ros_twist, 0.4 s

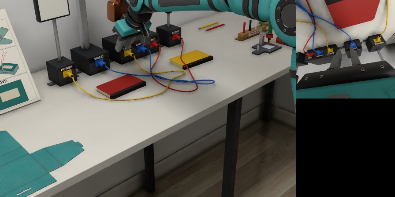R 898 -29 120, 57 5 -82, -7 100 1, 27. Camera -158 626 600, 72 -51 -48, -59 -80 -3

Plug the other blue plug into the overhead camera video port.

twist: {linear: {x: -0.104, y: -0.107, z: 0.148}, angular: {x: 0.00, y: 0.00, z: 0.00}}
gripper: {position: 0.027}
